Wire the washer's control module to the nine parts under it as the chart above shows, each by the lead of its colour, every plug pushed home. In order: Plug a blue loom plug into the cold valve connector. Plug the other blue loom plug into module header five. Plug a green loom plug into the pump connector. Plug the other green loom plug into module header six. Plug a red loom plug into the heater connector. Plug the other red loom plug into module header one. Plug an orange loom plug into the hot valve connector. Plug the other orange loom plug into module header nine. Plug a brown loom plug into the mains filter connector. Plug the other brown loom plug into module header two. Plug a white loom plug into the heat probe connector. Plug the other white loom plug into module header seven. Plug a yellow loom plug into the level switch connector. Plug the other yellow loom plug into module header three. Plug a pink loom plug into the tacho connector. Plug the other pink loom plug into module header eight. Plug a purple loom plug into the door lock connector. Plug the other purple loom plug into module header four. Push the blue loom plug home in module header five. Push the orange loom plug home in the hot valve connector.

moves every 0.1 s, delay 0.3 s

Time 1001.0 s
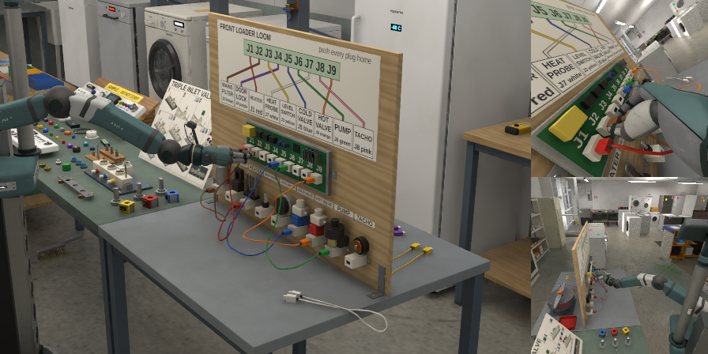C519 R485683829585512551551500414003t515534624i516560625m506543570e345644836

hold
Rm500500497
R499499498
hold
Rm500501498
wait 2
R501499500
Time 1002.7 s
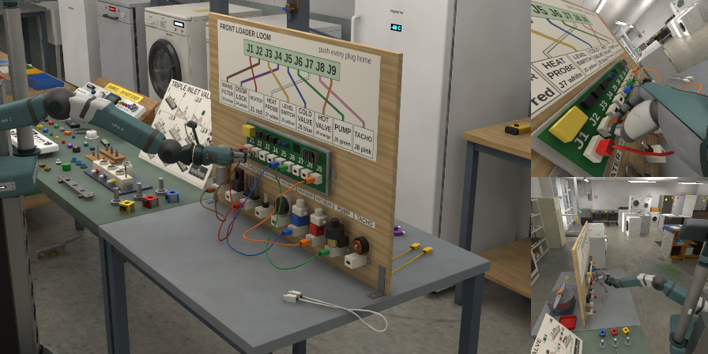C519 R485683829585512551551500414004t514533624i516559625m506545562e345645836

R507501505
hold
Rt504528488i505473487
R505501503t504525491i505476490
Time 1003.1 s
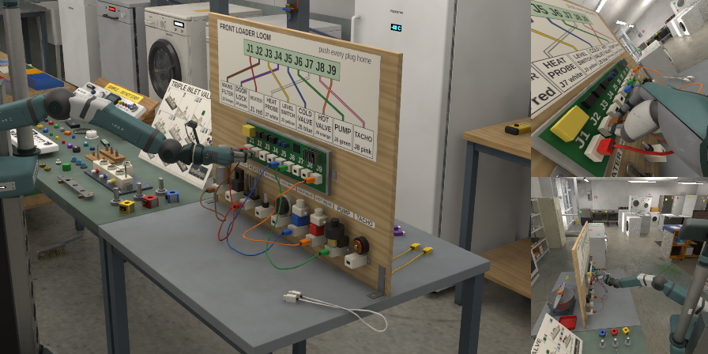C519 R485683829585512551551501414003t514534624i516560625m506545562e345645837

R503501501499500500500t504523492i504478491
R501501500t504521493i504480492
R500501499500500500500t502516495i502485495
Rt500505499i500495499
Rt499499500i499501500
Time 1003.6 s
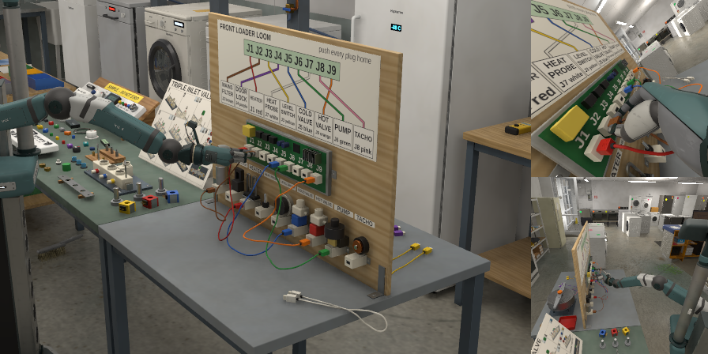C519 R485683829585513551551500414004t514533624i516560625m506545562e345645836

R501501500500500500500t500497500i500503500
Rt500496499i500504499
R500500499
hold
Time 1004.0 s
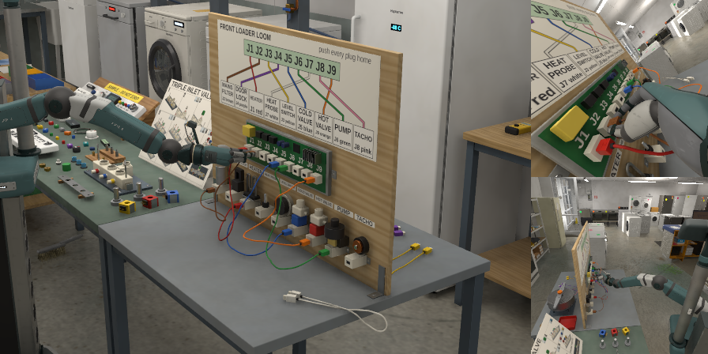C519 R485683829585512551551500414007t514531625i516561626m506545562e345644836

R499500500t500499500m500500501
R500500502
Rm500499504
Rt501500501m500499505
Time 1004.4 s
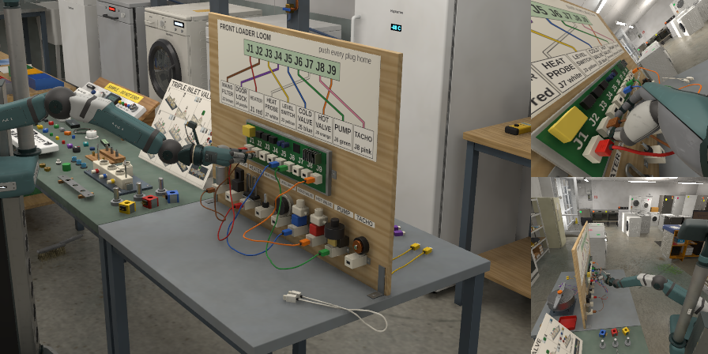C519 R485683829585512551551500414011t514528624i516565625m506545562e345644836

Rm500499505
Rm500500502
Rt501499500m500500502
Rm500500502
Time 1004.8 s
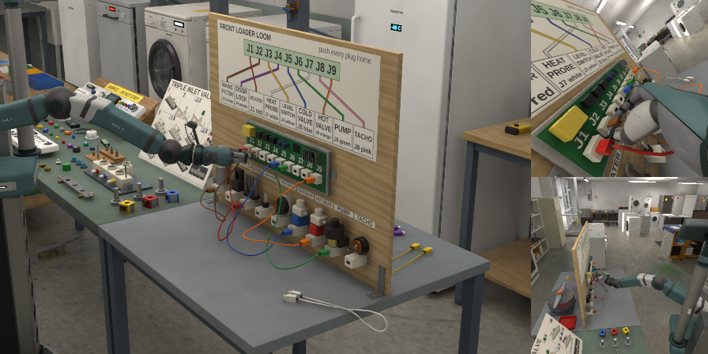C519 R485683829585512551551500414011t514528624i515565625m506544566e345644836

R493499495t501499500
R481497488500502500500m500501502
R465495480499503501500t500496500i499505501m500500503
R452495476497504504500
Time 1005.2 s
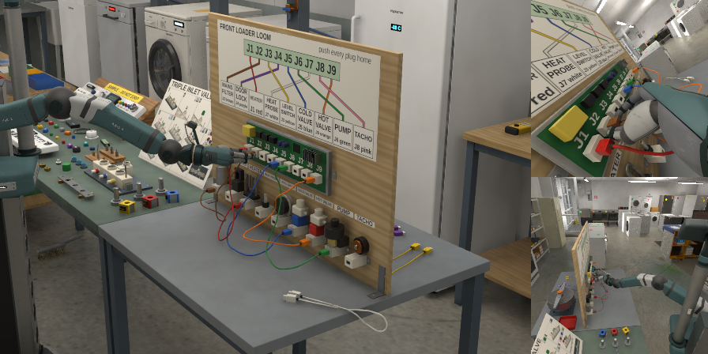C519 R485683829585512551551500414011t514528624i516565625m506543568e345644836

R448494483493502511500i500504500m500500502
R451492497489499520500m500500502
R454491508486495525500m500500502
R456491511485493527500
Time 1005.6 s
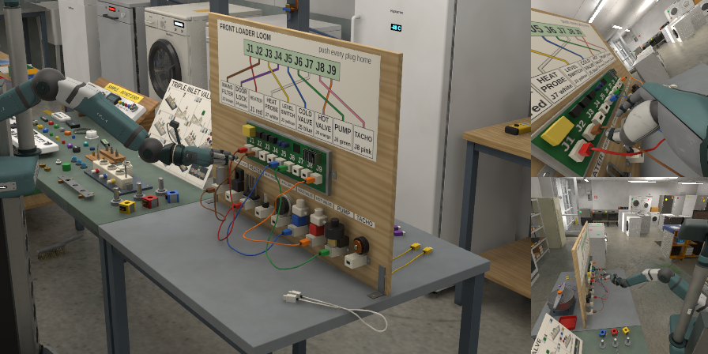C519 R468682820587518546547500412017t515524624i515569626m507543572e338630834

R457492511486491528500
R459492511487490528500
R459492512488488527500
R459492511489486527500
